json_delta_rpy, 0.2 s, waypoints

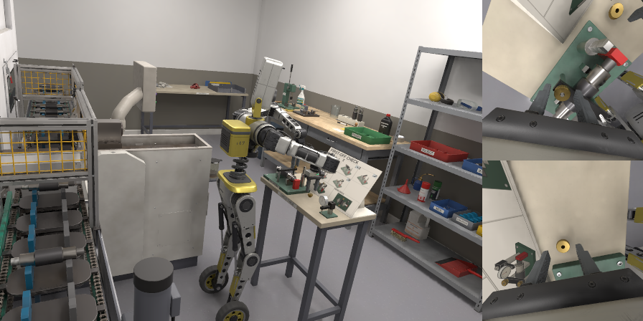R 413 -119 51, 0 0 -100, -100 -8 0, 50. L 401 80 127, 0 0 -100, -88 -48 0, 45. Base. Camera -808 -1735 862, 39 86 -33, 92 -38 12

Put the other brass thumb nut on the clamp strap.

{"right": {"position": {"x": -0.4, "y": -0.2, "z": -21.1}, "rotation": {"roll": 0.1, "pitch": -0.4, "yaw": 0.4}}, "left": {"position": {"x": -2.3, "y": 7.2, "z": 24.1}, "rotation": {"roll": 0.0, "pitch": -0.6, "yaw": 12.2}, "grip": 0.54}}
